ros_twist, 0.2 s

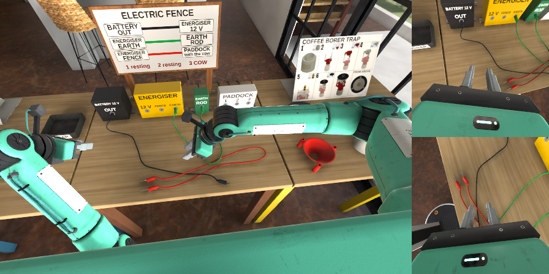R 488 16 133, 11 57 -82, 99 -16 2, 29. L 508 340 202, 59 -20 -78, -34 -94 -1, 29. Base. Camera 128 -9 692, 60 -7 -80, -11 -99 0

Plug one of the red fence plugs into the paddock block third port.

right_twist: {linear: {x: -0.025, y: 0.212, z: -0.069}, angular: {x: -0.04, y: 0.05, z: 0.73}}
right_gripper: {position: 0.029}
left_twist: {linear: {x: 0.000, y: 0.002, z: -0.001}, angular: {x: 0.00, y: 0.00, z: 0.00}}
left_gripper: {position: 0.029}
cmd_vel: {linear: {x: 0.000, y: 0.000}, angular: {z: 0.00}}
